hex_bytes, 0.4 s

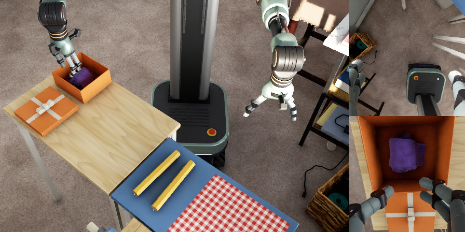R -372 962 1000, 0 100 0, 79 0 -62, 39, tips 0 -29 145, 12 27 147, -12 28 147. L 312 935 772, 0 100 0, -100 0 3, 126, tips 0 75 145, 12 -74 147, -12 -74 147. Base. Camera 1078, 1 78 63, 100 -1 0

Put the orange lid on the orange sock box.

399815821810800820D158008547EE8007BC7F48007B67F5800800800800800800000800800800800800800800800800800800800
